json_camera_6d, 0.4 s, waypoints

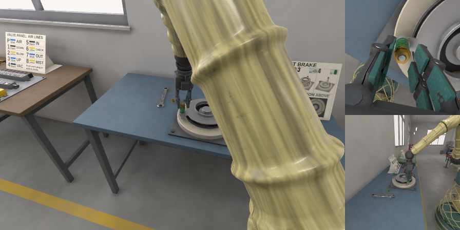R 51 -61 823, 0 78 62, 100 -4 5, 31. Base. Camera 608, 0 -78 -62
{"arm": {"position": [0.051, -0.061, 0.823], "rotation": [-0.071, -0.621, 0.781, 0.998, -0.045, 0.055], "gripper": 0.031}, "base": [0.000, 0.000, 0.000]}

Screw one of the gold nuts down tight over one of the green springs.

{"arm": {"position": [0.050, -0.061, 0.823], "rotation": [-0.131, -0.616, 0.777, 0.991, -0.084, 0.100], "gripper": 0.031}, "base": [0.000, 0.000, 0.000]}
